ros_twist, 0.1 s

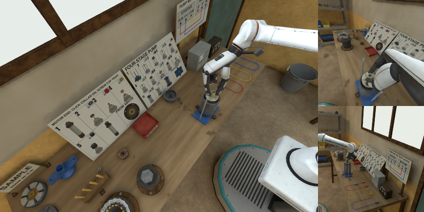R 590 36 206, -30 30 -91, 75 66 -3, 5, tips 22 47 176, 22 84 178, 9 64 88, -14 60 80, -31 60 72. Base. Camera 468 521 802, 40 -36 -84, -75 -66 -8

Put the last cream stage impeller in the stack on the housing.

twist: {linear: {x: -0.002, y: 0.001, z: -0.055}, angular: {x: 0.00, y: 0.00, z: 0.00}}
gripper: {position: 0.000}
thumb: {thumb_x: 0.004, thumb_y: -0.021, thumb_z: 0.010}
index: {index_x: -0.001, index_y: 0.018, index_z: 0.006}
middle: {middle_x: 0.000, middle_y: 0.000, middle_z: 0.000}
ring: {ring_x: 0.000, ring_y: 0.000, ring_z: 0.000}
little: {little_x: 0.000, little_y: 0.000, little_z: 0.000}
cmd_vel: {linear: {x: 0.000, y: 0.000}, angular: {z: 0.00}}
